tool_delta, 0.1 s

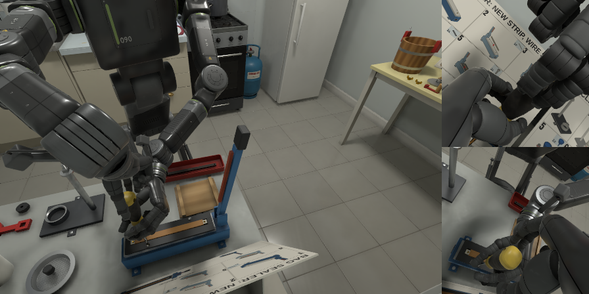R -193 386 263, 0 98 -21, -15 20 97, 58, tips 15 10 125, 24 83 125, 7 83 125, -10 40 66, -21 39 60. L -212 466 237, -56 18 -81, -82 0 57, 8, tips 15 -35 124, 23 -58 126, 6 -58 125, -10 -40 66, -21 -39 60. Base. Camera 659, -1 68 74, 100 1 0

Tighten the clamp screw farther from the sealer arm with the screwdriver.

R502499500501500494500t500500500i500500501m500500500r500500500l500500500 L500500500500500500501t500501501i500500500m500500500r500500500l499500500 B500500500
